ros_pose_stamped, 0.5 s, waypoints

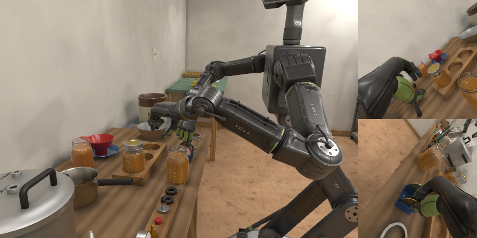R 410 37 60, 17 0 -98, 1 100 0, 1, tips 15 37 125, 24 53 126, 7 53 126, -10 40 66, -21 39 60. L 443 363 227, 41 -24 -88, -77 43 -47, 28, tips 15 -25 125, 24 -69 125, 6 -69 125, -10 -40 66, -22 -39 60. Base. Camera 231 1159 500, 18 -94 -27, -98 -19 1
right_pose: {position: {x: 0.4104, y: 0.0365, z: 0.0605}, orientation: {x: 0.006, y: 0.996, z: -0.001, w: 0.087}}
right_gripper: {position: 0.0008}
right_thumb: {thumb_x: 0.0153, thumb_y: 0.0374, thumb_z: 0.1253}
right_index: {index_x: 0.0241, index_y: 0.0532, index_z: 0.1260}
right_middle: {middle_x: 0.0067, middle_y: 0.0531, middle_z: 0.1264}
right_ring: {ring_x: -0.0099, ring_y: 0.0401, ring_z: 0.0659}
right_little: {little_x: -0.0210, little_y: 0.0391, little_z: 0.0597}
left_pose: {position: {x: 0.4431, y: 0.3629, z: 0.2266}, orientation: {x: -0.490, y: 0.837, z: -0.214, w: 0.118}}
left_gripper: {position: 0.0281}
left_thumb: {thumb_x: 0.0150, thumb_y: -0.0255, thumb_z: 0.1245}
left_index: {index_x: 0.0242, index_y: -0.0686, index_z: 0.1254}
left_middle: {middle_x: 0.0057, middle_y: -0.0685, middle_z: 0.1248}
left_ring: {ring_x: -0.0098, ring_y: -0.0399, ring_z: 0.0662}
left_little: {little_x: -0.0216, little_y: -0.0393, little_z: 0.0597}
base: {forward: 0.0000, left: 0.0000, turn_left: 0.000}

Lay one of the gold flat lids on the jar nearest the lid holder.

right_pose: {position: {x: 0.4104, y: 0.0365, z: 0.0805}, orientation: {x: 0.007, y: 0.996, z: 0.003, w: 0.088}}
right_gripper: {position: 0.0000}
right_thumb: {thumb_x: 0.0162, thumb_y: 0.0527, thumb_z: 0.1191}
right_index: {index_x: 0.0219, index_y: 0.0481, index_z: 0.1229}
right_middle: {middle_x: 0.0054, middle_y: 0.0461, middle_z: 0.1221}
right_ring: {ring_x: -0.0098, ring_y: 0.0400, ring_z: 0.0605}
right_little: {little_x: -0.0202, little_y: 0.0391, little_z: 0.0554}
left_pose: {position: {x: 0.4429, y: 0.3629, z: 0.2259}, orientation: {x: -0.491, y: 0.836, z: -0.213, w: 0.118}}
left_gripper: {position: 0.0283}
left_thumb: {thumb_x: 0.0150, thumb_y: -0.0248, thumb_z: 0.1245}
left_ring: {ring_x: -0.0098, ring_y: -0.0400, ring_z: 0.0656}
left_little: {little_x: -0.0214, little_y: -0.0394, little_z: 0.0597}
base: {forward: 0.0001, left: -0.0003, turn_left: 0.000}
